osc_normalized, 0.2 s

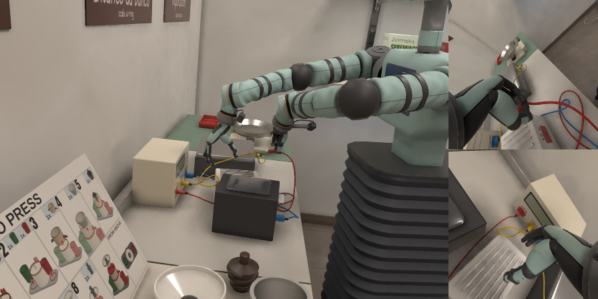R 597 -15 140, -41 2 -91, 91 -3 -41, 66, tips 13 0 105, 18 79 106, 3 79 105. L 425 -33 162, 4 0 -100, -4 100 0, 0, tips 14 -30 91, 16 -45 92, 5 -37 53. Base. Camera 708 1202 574, -9 -95 -31, -99 6 8

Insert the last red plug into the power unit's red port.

[0.000, 0.000, 0.000, 0.000, 0.000, 0.000, -0.64, 0.000, 0.000, 0.000, 0.000, 0.000, 0.000, 0.000, 0.000, 0.000, 0.002, 0.020, -0.109, 0.000, 0.000, 0.000, 1.00, 0.000, 0.000, 0.000, 0.000, 0.000, 0.000, 0.000, 0.000, 0.000, 0.000, 0.000, 0.000]
